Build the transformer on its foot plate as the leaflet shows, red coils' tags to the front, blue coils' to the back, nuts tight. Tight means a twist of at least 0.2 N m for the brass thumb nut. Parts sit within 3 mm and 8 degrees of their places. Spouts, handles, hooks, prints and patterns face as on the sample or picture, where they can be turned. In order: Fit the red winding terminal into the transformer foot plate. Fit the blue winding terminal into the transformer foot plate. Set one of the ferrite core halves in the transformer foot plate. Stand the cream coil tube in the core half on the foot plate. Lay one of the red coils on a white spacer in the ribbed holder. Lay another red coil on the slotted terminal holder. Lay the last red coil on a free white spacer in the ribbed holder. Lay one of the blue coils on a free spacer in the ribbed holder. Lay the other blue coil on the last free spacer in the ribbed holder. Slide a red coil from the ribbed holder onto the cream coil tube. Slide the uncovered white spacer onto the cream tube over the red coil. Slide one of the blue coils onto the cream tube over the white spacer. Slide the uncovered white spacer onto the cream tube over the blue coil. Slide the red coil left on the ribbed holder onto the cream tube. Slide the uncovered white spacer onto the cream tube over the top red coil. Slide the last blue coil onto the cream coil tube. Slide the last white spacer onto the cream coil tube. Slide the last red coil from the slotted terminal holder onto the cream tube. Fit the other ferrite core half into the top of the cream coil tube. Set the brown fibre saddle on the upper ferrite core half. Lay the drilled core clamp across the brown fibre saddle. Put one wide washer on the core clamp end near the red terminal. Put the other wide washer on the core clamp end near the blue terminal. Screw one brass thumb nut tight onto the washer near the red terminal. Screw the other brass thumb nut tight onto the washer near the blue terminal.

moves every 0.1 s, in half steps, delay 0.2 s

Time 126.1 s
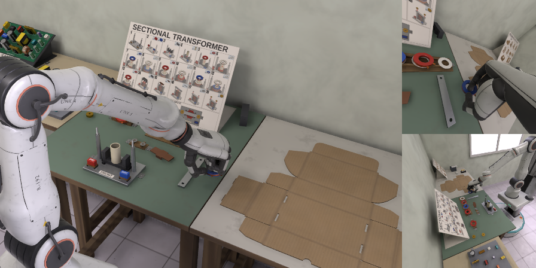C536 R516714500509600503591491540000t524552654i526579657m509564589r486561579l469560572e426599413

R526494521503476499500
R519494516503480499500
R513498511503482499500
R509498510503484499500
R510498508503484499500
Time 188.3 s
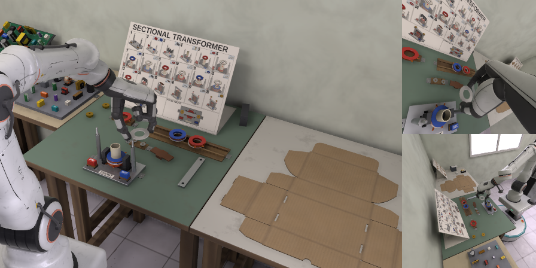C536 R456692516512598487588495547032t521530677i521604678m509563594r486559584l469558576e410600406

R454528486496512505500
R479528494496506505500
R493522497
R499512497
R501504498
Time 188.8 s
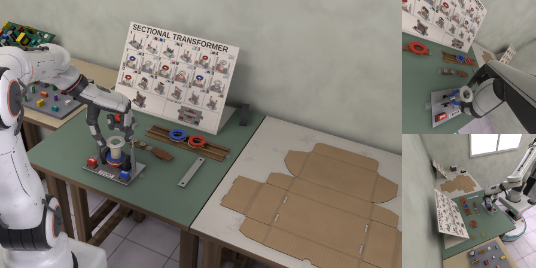C536 R444697513509598485593497538032t521530677i521604678m509563594r486559584l469558576e412600409

hold
hold
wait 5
R502500501
hold
hold
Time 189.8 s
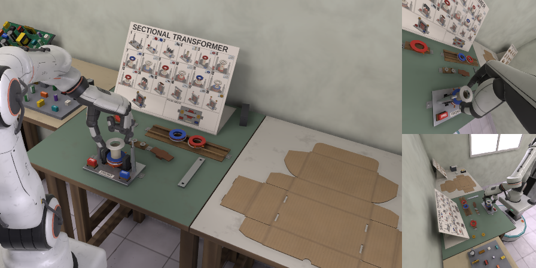C536 R444698513509598485593498538032t521530677i521604678m509563594r486559584l469558576e412600409

hold
R500502500
R500506500502500501500
R500506500
R500504500
R502504501
R503504499
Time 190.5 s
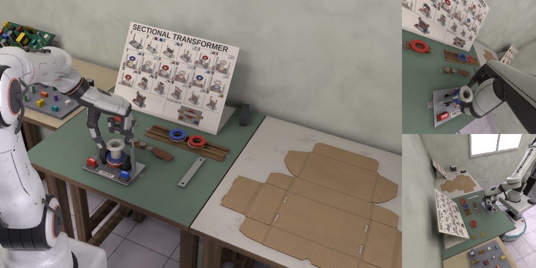C536 R444699514508599485593498538032t521530677i521604678m509563594r486559584l469558576e412600409

R503502497
R503504497
R503506499
R500506500
hold
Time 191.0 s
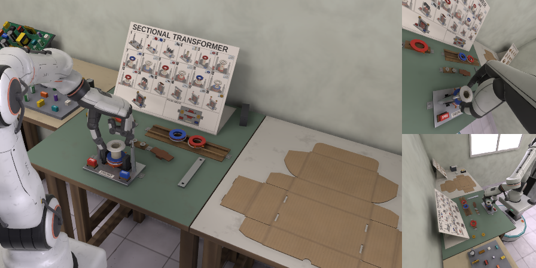C536 R445701514508599486593498538032t521530677i521604678m509563594r486559584l469558576e412599410

hold
hold
R501512498
R501526498
R500532500
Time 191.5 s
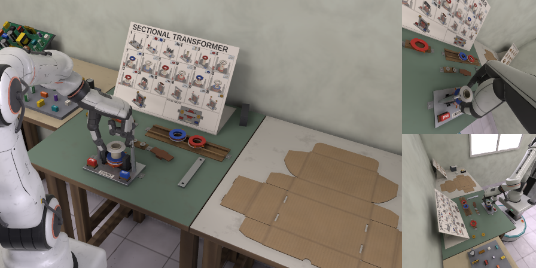C536 R444702514508599486593498538032t521530677i521604678m509563594r486559584l469558576e412599410

R500528500
R500520500
R500512500
R501506498t501506499
hold
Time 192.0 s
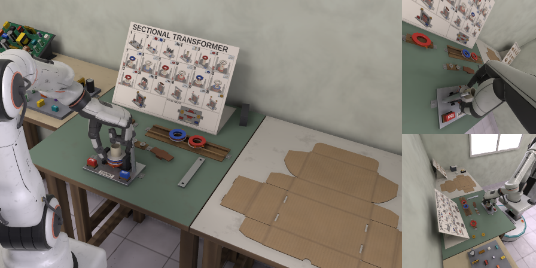C536 R444709514508599485593498538032t521530677i521604678m509563594r486559584l469558576e412599414

hold
R500500500
hold
Rt501503500i501496500
Rt500501500i500499500
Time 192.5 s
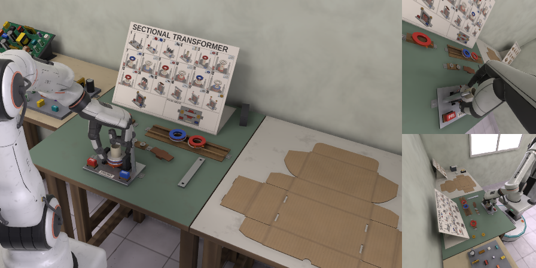C536 R444709514508599486593498538032t522531677i521604678m509563594r486559584l469558576e412599414

Rt500499500i500501500
Rt500499500i500501500
Rt500498500i500502500
Rt500497500i500502500
Rt500497500i500503500
Rt500496500i500501500m500499504r500500503l500499502
Rm500499507r500497504l500498505
Rm500500508r500497505l501498506
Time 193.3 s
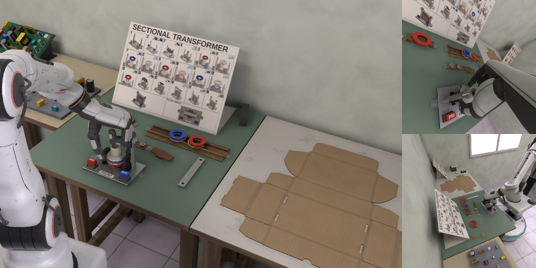C536 R444709514508599486593498538038t521527677i521608678m509563594r486559584l469558576e412599414

R501496498m500500506r500498504l501499505
R501486498m500500504r500500503
R502474501r500500502l501500502
R502464501m500500502r500501502
R501458498r500501502
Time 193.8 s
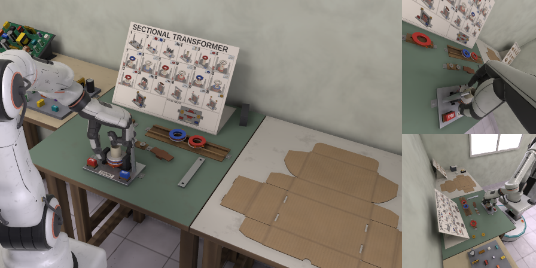C536 R444707514508599486593498538039t521525677i521608678m509562604r486556591l470555583e412599412

R501464498r500501502
R500478500
R500486500
R500490500
hold
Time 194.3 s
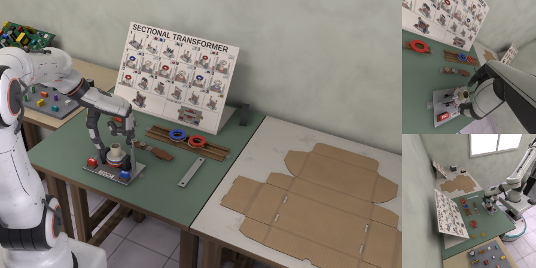C536 R444699514508599486593498538039t521525677i521608678m509562605r486557594l470555584e412600409

hold
hold
R504484501500498500500
R511470504498494499500t500498500i500502500
R527476513496484499500
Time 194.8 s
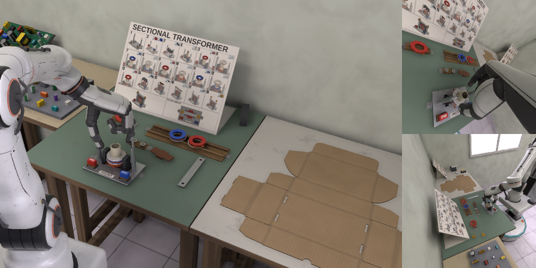C536 R444697514509599486592498538039t521525677i521608678m509562605r486557594l470555584e412600408

R543492521496474499500
R553500525496468499500
R556502526497464497500
R556502528498464495500
R556502526498464495500
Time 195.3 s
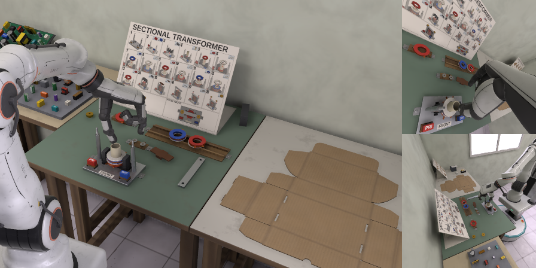C536 R456694519514598484580499560042t521523677i521610678m509562606r486557594l470555584e410600408

R556502526498464495500
R556500526500464496500
R554502525500466494500
R554502525500466494500
R554502525500464494500
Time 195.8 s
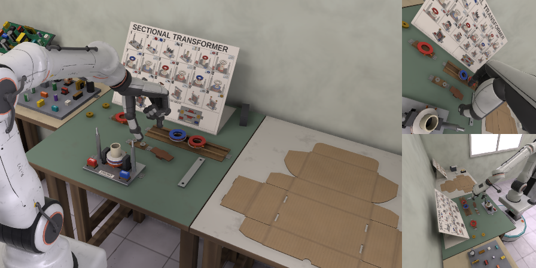C536 R472694527523596486556499583042t521523677i521610678m509562606r486557594l470555584e409599414

R556500526500464494500
R553502523500466494500
R551500522502468494500
R548500521501472496500
R546500520501472496500
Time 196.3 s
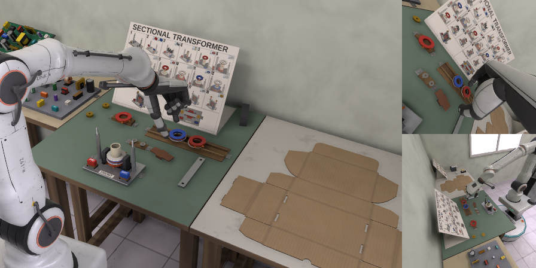C536 R487695534531595493526499597042t521523677i521610678m509562606r486557594l470555584e412599422

R546504520502472494500
R547508518502472494500
R545514517502472494500
R540532518502474494500
R533552515503478497500
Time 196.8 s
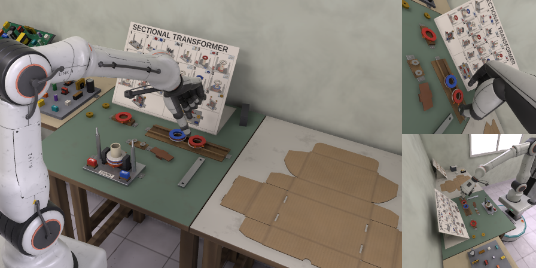C536 R500697540536593502499499600042t521523677i521610678m509562606r486557594l470555584e420600432

R521552508503486499500
R508536501
R499522497
R497514497
hold
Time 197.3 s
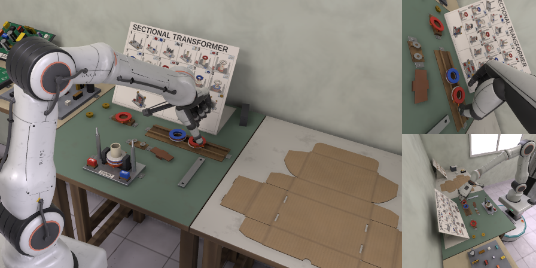C536 R505708543537593506488498599042t521523677i521610678m509562606r486557594l470555584e427601438

R498500499
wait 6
R499498497
hold
hold
R499508497
R499518497498498499500
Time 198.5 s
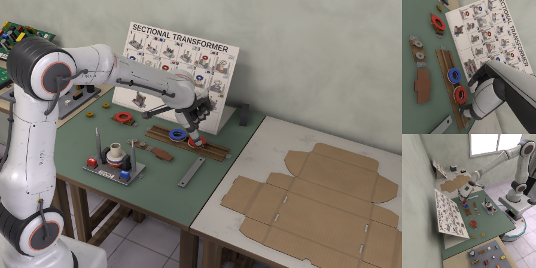C536 R505709542537593507488498599042t521523677i521610678m509562606r486557594l470555584e427601438

R501522498
R500520500
R501516498
R499512497
hold
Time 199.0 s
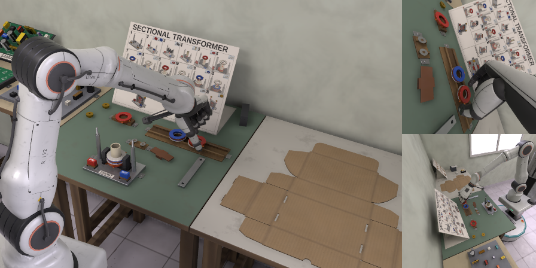C536 R505714542537593506487499599042t521523677i521610678m509562606r486557594l470555584e429602440

R498500499
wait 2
Rt500505500i500497500
Rt500507500i500495500
Ri500495500
Rt500506500i500494500
